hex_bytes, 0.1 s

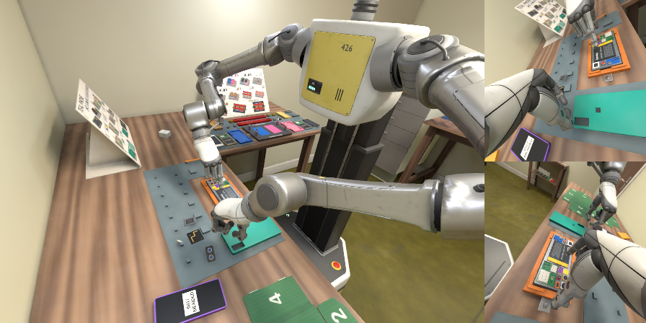R -57 481 638, 13 99 5, 38 0 -93, 67, tips 9 -7 133, 16 106 136, 7 47 80, -11 44 72. L 4 475 388, 0 100 0, 87 0 -50, 1, tips 18 -38 122, 19 -64 124, 7 -47 80, -11 -44 71. Base. Camera 528, 4 54 84, 100 -7 0

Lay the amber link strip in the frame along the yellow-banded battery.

80E7378017F87F880078980B82F7FD8017E0802800800800800800800800800800800800800FCD800800800800800800800800800800800800800800800
